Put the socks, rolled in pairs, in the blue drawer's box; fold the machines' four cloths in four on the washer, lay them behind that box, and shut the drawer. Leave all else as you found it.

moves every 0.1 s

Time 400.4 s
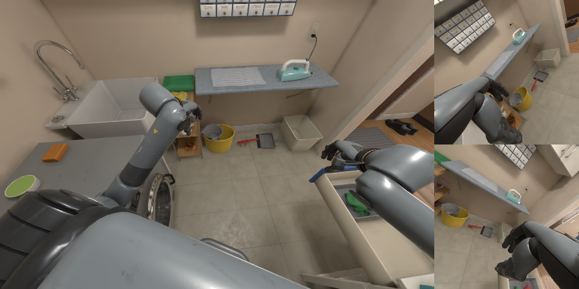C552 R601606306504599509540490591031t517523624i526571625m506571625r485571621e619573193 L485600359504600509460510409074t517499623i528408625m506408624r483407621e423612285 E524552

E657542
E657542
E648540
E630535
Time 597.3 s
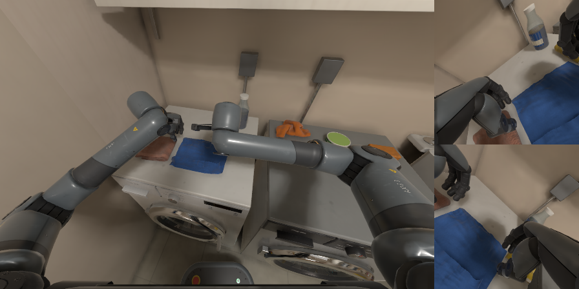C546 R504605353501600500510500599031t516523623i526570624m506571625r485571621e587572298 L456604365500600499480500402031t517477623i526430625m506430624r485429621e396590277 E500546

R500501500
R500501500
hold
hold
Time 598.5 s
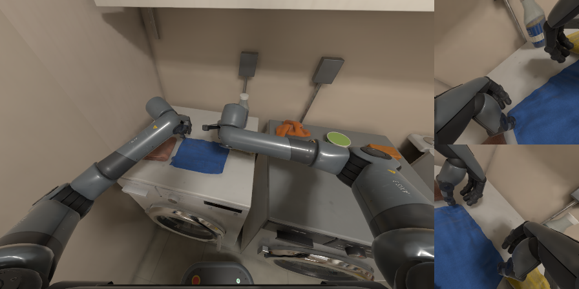C546 R506616368500600499493501600028t517525623i526569624m506569625r485569621e587573298 L462616378500600500475500403026t517474623i525431625m506431624r485431621e404591283 E500546

R502512510501499500500 L503512508
R501511508 L503510506
R501507504 L501506503
hold
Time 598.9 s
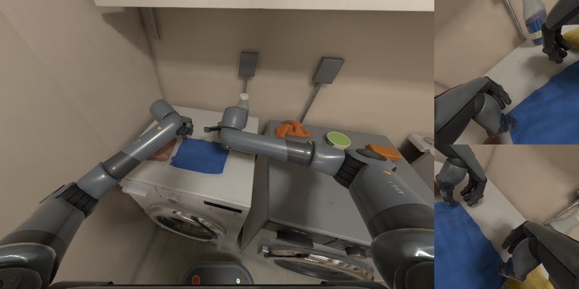C546 R507620371500600500492500600028t517525623i526569624m506569625r485569621e586574298 L463619381500600499475499403027t517475623i526431624m506431624r485431621e406592284 E500546

hold
hold
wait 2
R500499500
hold
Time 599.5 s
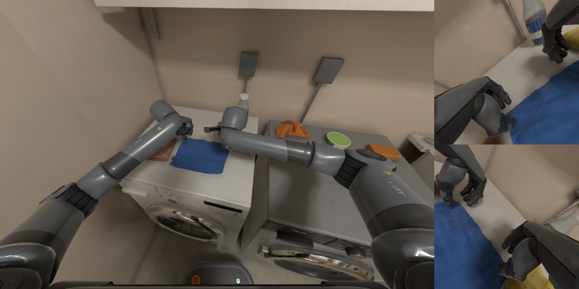C546 R507620371500600500492500600028t517525623i526569624m506569625r485569621e586574298 L462620381500600500475500403027t517475623i526431624m506431624r485431621e406592284 E500546

hold
hold
R500504500 L500503501
R500508500 L501506502
R500509500 L501508502
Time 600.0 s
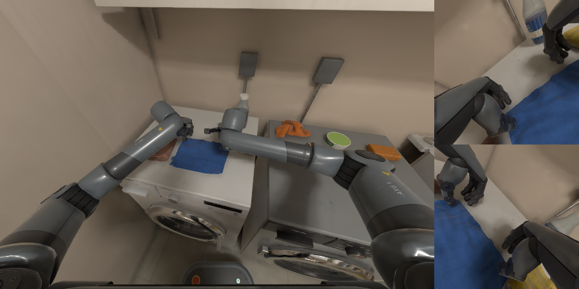C546 R507622371500600500492500600028t517525623i526569624m506569625r485569621e586575298 L463621381500600500475500403027t517475623i526431624m506431624r485431621e407592284 E500546

R501508500 L501507501
R500507500 L500506500
R500506500 L500505500
R500506500 L500505500
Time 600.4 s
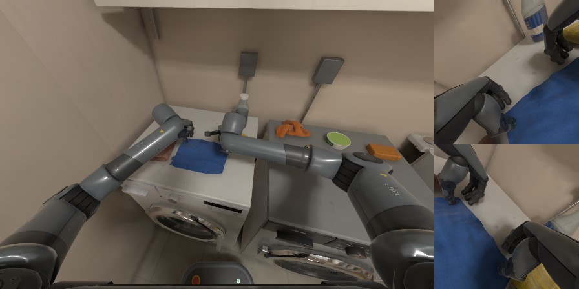C546 R507625371500600500492500600028t517525623i526569624m506569625r485569621e586577297 L463624381500600500475500403027t517475623i526431624m506431624r485431621e407593284 E500546

R500505500 L500505500
R500503500
hold
L500504500
hold
Lt500501501
hold
Rt501501500i500498500m500498500r500498500 Lt500498500i500501500m500502500r500502500
R500503499499500500500t501503500i500499500m500499500r500495500 L499504499t501494499i500503500r501506500
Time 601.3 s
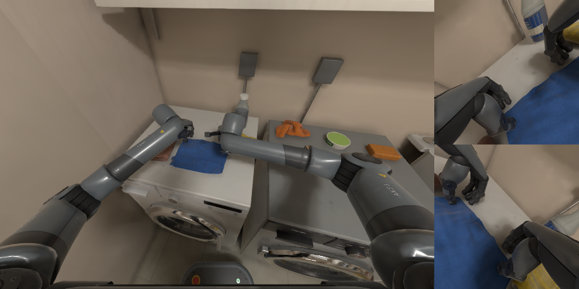C545 R507626371500600500492500600027t516525623i526569624m506569625r485569621e586577297 L463624382500600500475500403027t516475624i526431624m506431624r485431621e407593285 E500546

Rt500501500m500498500r500498500 L499504498t501488497i499506499m500503499
R500503499t500502500i500499500r500495500 L499504498499500500500t502479494i499511497m500505498
R501503498t501509498i500495499m500497499 L499504498t502478492i499514496m500507498r500502500
R501503497499500500500t501503500i500496500m500496500r500498500 L498504497r500502500
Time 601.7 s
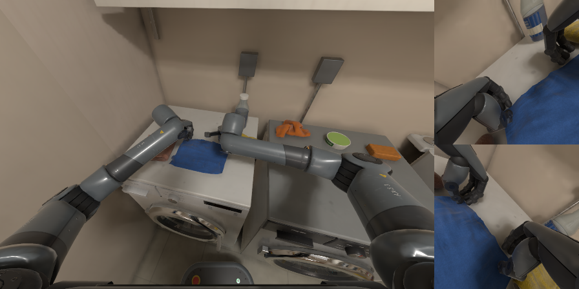C546 R507626370500600500492501600022t516528623i525566624m506567624r486563621e586577297 L463625381500600499475499403001t518456619i525441622m506437623r486437621e407594284 E500546

Rt500502500i500497500m500495500r500498500 L499502497t501494498i500505499m500504500r500503500
R500502498t500500502i500498501 L499502498t501492498i499507498m500505499r500503500
R500503497t500501501i500496500m500495500r500497500 L499502498498500501500i499508498m500505499r500503500
R500503497499500500500t500502501 L499503497t501490497i499508498m500506499r500503500
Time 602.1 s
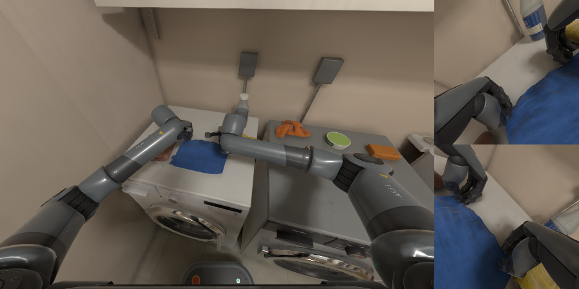C546 R507626370500600499492501600013t517532623i525563625m506561624r486561621e587577297 L462624380499600499475498403000t518454619i524443622m506439623r486440621e407594283 E500546

R501503497t500503499m500499500r500495500 Lt502489496i499509498m500506499r500503500
R500503497499500500500t501513496i499492498m500497499r500495500 L499503498i499510497m500505499r500503500
R500503498t502521492i499487496m500494498 L499503497t502489495i499511496m500504499r500503500
R500503498499500500500t503521491i499487495m500493497 L499504497498500500500i499512495m500504499r500503500
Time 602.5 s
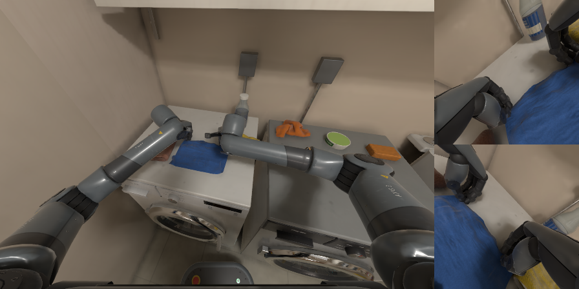C546 R507626368500600498492502600000t517543621i524556623m506557624r487556621e587577297 L462624379499600498475498403000t518452619i524442624m506445622r487444621e406594283 E500546

R501502498i499490496m500494498r500498500 L499504497t502489495
R501502498499500499500t502514494r500498500 Lr500502500
Li499513496m500503499
Rt502514494i499489496m500495498r500498500 Lt502488495
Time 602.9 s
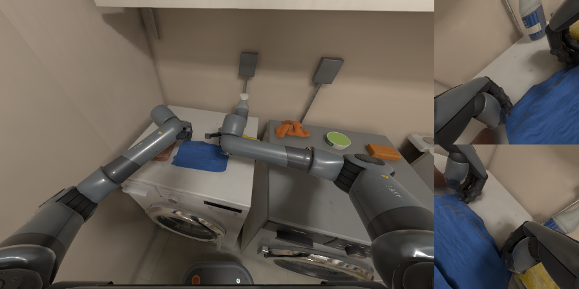C546 R507626368500600498492502600000t517545620i524556623m506556623r487554621e587577297 L462624378500600497475497403000t517452619i524443624m506446622r487446621e406594283 E500546

Rm500494498 Li499513495r500501500
Rt503514494i499489496 Li499513495m500504499r500502500
Rt502514494i499490496r500499500 Lt502487494
Li499514495
Rt503515493m500493497r500499500 Lm500505498
R500501500 L499504500t503486494i499514494r500501500
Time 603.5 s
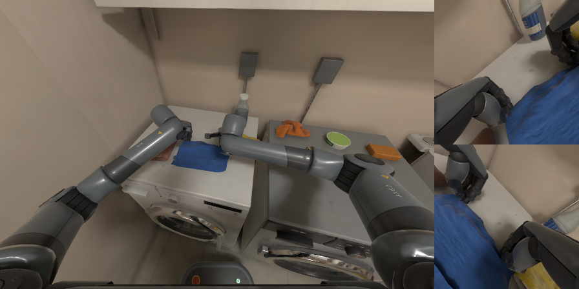C545 R507626368501600498492503600000t517546620i524554623m506556624r487552621e587577297 L462624379500600498475498403000t517452620i524444625m506446623r487448621e406594283 E500546

R500498500 L499500500i499514494
R500493500e502493502 L499496499r500501500
R501489501i499489496 L499492500t503486493i499514494m500505498r500501500
R500488500 L500488500t503486493
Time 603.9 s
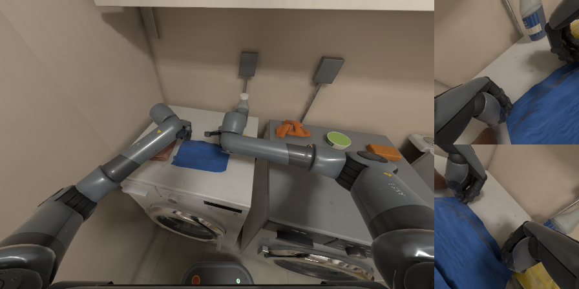C546 R507623368501600497492503600000t517546620i524554623m506556624r487552621e588575297 L462622378499600497475497403000t517451620i524445624m506447623r487449621e406593283 E500546

R500489499 L501488499
R500490500r500499500 L501489500
R500494500m500492497
L499498500r500499500
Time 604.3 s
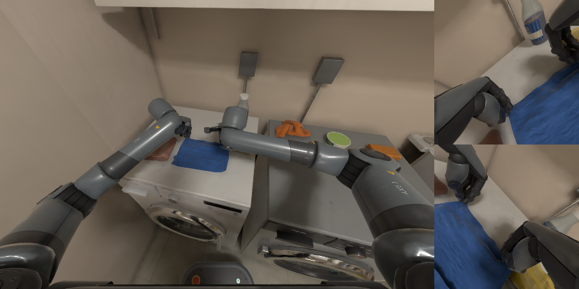C546 R507619368501600497492503600000t517546620i524553624m506556624r487551621e588574297 L462618378499600497475497403000t516451620i524445624m506446624r487450621e406592284 E500546

Lt503489495i499512495m500505498
R500500500t503516493i499489495 Lt502497498i499507497m500502499
Lt501501500i500504499m500501500
L501501500t500507501i500499500m500497501r500495500
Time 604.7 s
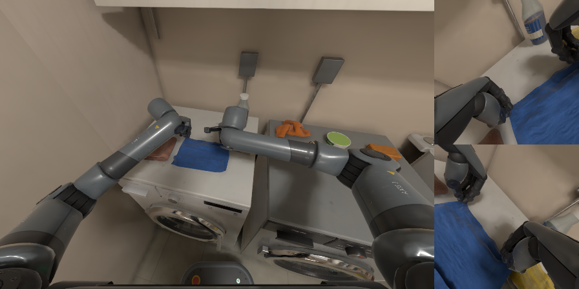C546 R507619368501600497492503600000t517546620i524553624m506556624r487551621e588574297 L462618378499600497475497403000t516453620i524445624m506446624r487449621e405592284 E500546

L501502499t500516502i501491501m500490501r499489500
Rr500499500 L501502498t499522503i501486501m500484502r499485501
L500502498t500519502i501487501m500487501r499490500
L500502499t500511501i501493500m500493500r499492500
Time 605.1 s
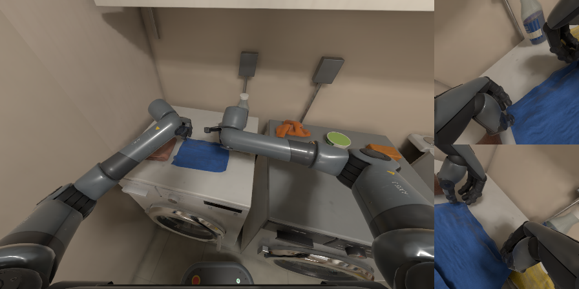C546 R507619368501600497492503600000t517546621i524553624m506556624r487550621e588574297 L462619377499600497475497403023t516472623i525432625m506433626r486435622e405592284 E500546

L501502499
L501502498t500501500
L501503498
L500507499i500501500
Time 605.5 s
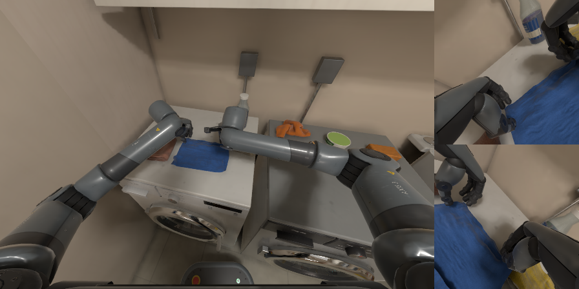C546 R507619368501600497492503600000t517546621i524553624m506556624r487550621e588574297 L462620377499600497475497403029t516476623i526430625m506431625r485431621e405593283 E500546

L500511499t501499501m500501500
L500509499
L500506500
L500505500
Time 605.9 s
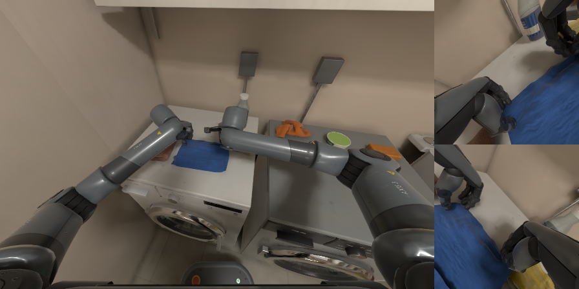C546 R507619368501600497492503600000t517546621i524553624m506556624r487550621e588574297 L462623377499600497475497403027t517475624i525432625m506432625r485431621e406594282 E500546

L500505499
Lm500499500
Li500499500
hold
Lm500499500
L499505499i500499500
hold
